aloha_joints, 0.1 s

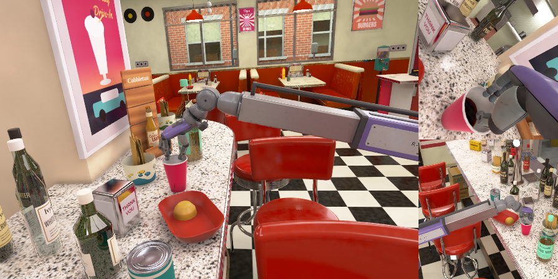R joints 37 103 302 3 -59 -19, 771 -532 1153, 3 -20 -98, 92 -37 11, 27, tips 15 26 122, 21 68 124, 4 68 123, -12 64 120, -28 66 108. Torso joints 669. Camera 980 305 1493, -36 -88 -32, -91 40 -7
[0.654, 1.793, 0.302, 0.060, -1.025, -0.332, 0.29, 0.015, 0.026, 0.122, 0.021, 0.068, 0.124, 0.004, 0.068, 0.123, -0.012, 0.064, 0.120, -0.028, 0.066, 0.108, 0.669]

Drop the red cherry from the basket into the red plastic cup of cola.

[0.654, 1.809, 0.301, 0.059, -1.041, -0.330, 0.28, 0.015, 0.027, 0.122, 0.021, 0.069, 0.123, 0.004, 0.068, 0.122, -0.012, 0.069, 0.120, -0.028, 0.071, 0.108, 0.669]
